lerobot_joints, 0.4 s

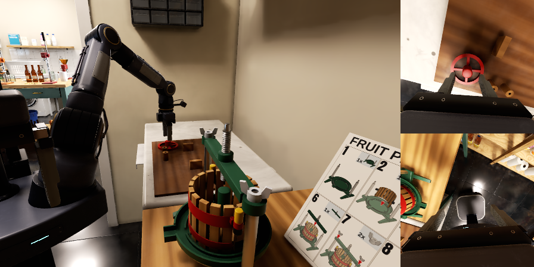R joints -35 35 5 74 -18 85 44, 444 26 279, 0 0 -100, 0 -100 0, 110. L joints -21 -34 -119 89 -29 55 -20, -138 615 70, 0 0 -100, 97 -26 0, 55. Torso joints 533. Base. Camera 731 68 436, -71 62 -33, 65 76 1
{"right_j1.pos": -35.1, "right_j2.pos": 35.3, "right_j3.pos": 5.4, "right_j4.pos": 73.7, "right_j5.pos": -18.4, "right_j6.pos": 84.7, "right_j7.pos": 43.8, "right_grip.pos": 100, "left_j1.pos": -20.7, "left_j2.pos": -34.3, "left_j3.pos": -118.8, "left_j4.pos": 89.5, "left_j5.pos": -28.8, "left_j6.pos": 54.8, "left_j7.pos": -19.9, "left_grip.pos": 50, "t1.pos": 533.4, "forward.pos": 0.0, "left.pos": 0.0, "turn_left.pos": 0.0}

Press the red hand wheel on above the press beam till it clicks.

{"right_j1.pos": -35.1, "right_j2.pos": 35.4, "right_j3.pos": 5.4, "right_j4.pos": 73.7, "right_j5.pos": -18.4, "right_j6.pos": 84.7, "right_j7.pos": 43.8, "right_grip.pos": 100, "left_j1.pos": -23.2, "left_j2.pos": -36.6, "left_j3.pos": -120.8, "left_j4.pos": 90.0, "left_j5.pos": -31.2, "left_j6.pos": 52.2, "left_j7.pos": -18.2, "left_grip.pos": 50, "t1.pos": 533.4, "forward.pos": 0.0, "left.pos": -0.2, "turn_left.pos": 0.0}
